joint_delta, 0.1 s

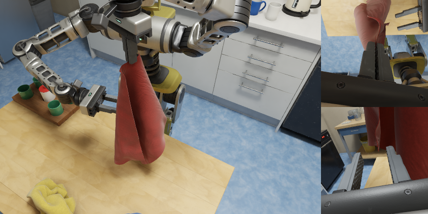R joints 67 43 -87 114 -16 27 -96, 345 63 1076, -14 99 -3, 99 14 0, 37. L joints 142 29 -101 79 -47 113 -148, 384 150 1326, 0 0 -100, -37 -93 0, 2. Torso joints 448. Base. Camera 832 422 1691, -64 -27 -72, -40 92 1

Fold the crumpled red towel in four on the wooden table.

R497468493493491474503500 L500500500500500500499498 B500500500
